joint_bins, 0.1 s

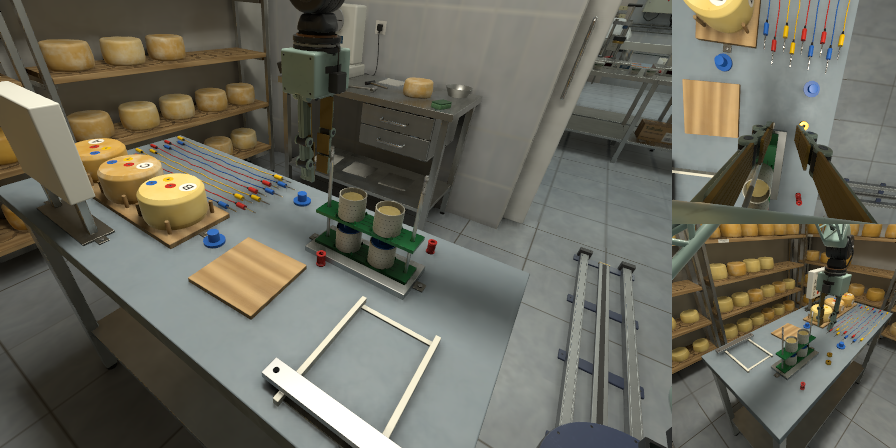R joints -9 51 73 0 57 9, 959 149 167, -2 0 -100, 0 -100 0, 44. Torso joints 164. Base. Camera 529 717 496, 45 -70 -56, -82 -57 6

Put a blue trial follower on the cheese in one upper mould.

131 135 119 128 130 125 64 128 128 128 128
